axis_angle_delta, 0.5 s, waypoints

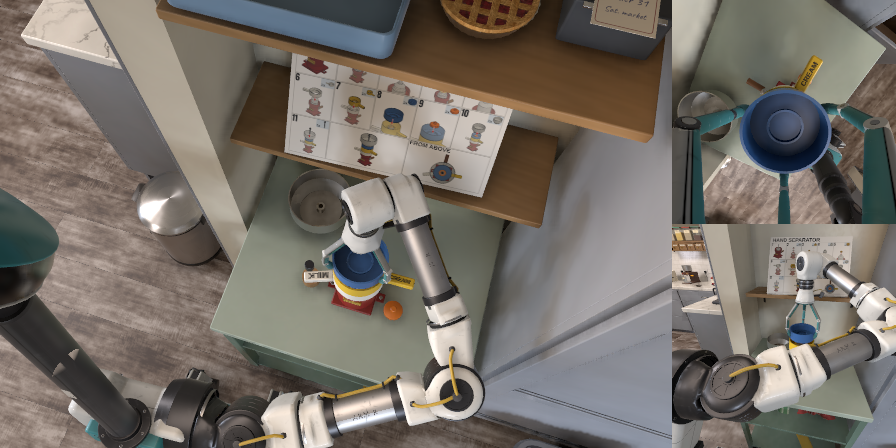R 491 -335 271, 0 0 -100, -100 6 0, 118, tips 0 -63 199, 57 34 199, -57 33 200. Base. Camera 84 -379 1474, 37 9 -93, 23 -97 0

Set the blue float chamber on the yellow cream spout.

position: 0.2 0.0 -1.9; gripper: 10.3; thumb: 0.0 2.2 -0.1; index: -3.2 -1.9 -0.2; middle: 3.1 -1.8 -0.2
base: 0.0 0.0 0.0
